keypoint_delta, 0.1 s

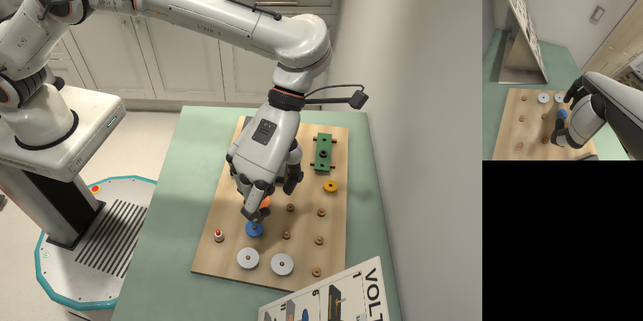R 40 564 358, 12 99 -10, -68 0 -73, 27, tips 24 32 155, 23 101 157, 9 62 106, -14 57 94, -30 55 85. Camera 670, -4 77 64, 100 5 0

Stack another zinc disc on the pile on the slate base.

R501518451505500500499500494t500500500i500500500m500500499r500500500l501500499
